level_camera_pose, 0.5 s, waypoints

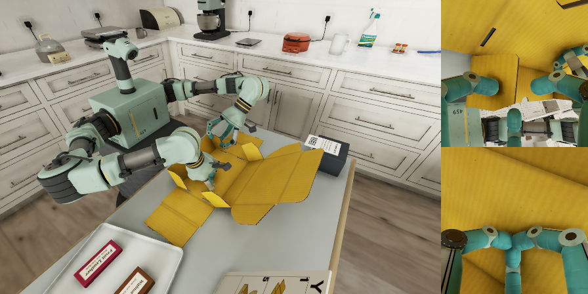R -40 541 468, 24 92 32, -63 40 -67, 0, tips 0 -10 132, 7 1 130, -6 1 130. L -17 474 592, -57 77 -29, 53 8 -84, 40, tips 0 28 132, 24 -14 132, -24 -14 133. Base. Camera 555, 0 64 76, 100 1 0
R490635367524592532437540433000t500500500i500500500m500500500 L496618398443577471553508416040t500500500i500500500m500500500 B500500500

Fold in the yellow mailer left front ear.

R490639368522591534437540434000t500501500i502501501m500499500 L485620394440577479522490403039t500501499i498501499
